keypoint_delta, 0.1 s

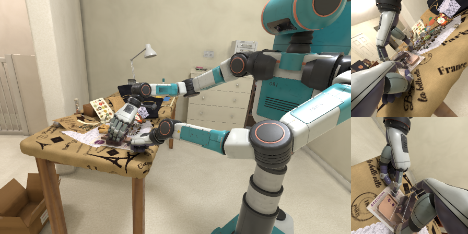R -213 367 741, -33 95 1, -16 -5 -99, 88, tips 16 -4 123, 21 102 119, 4 97 123, -13 97 120, -28 94 102. L -127 426 680, -22 97 12, 89 25 -38, 0, tips 33 -79 94, 29 -117 112, 5 -29 74, -8 -26 68, -19 -28 65. Camera 1190, 2 34 94, 100 -7 0

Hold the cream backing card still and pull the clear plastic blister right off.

R499495500496499483502499512t500545494i500472504m500491500r500495501l500500500 L498517502515502488514505488t500504503i499527509m500500500r500500500l501500500
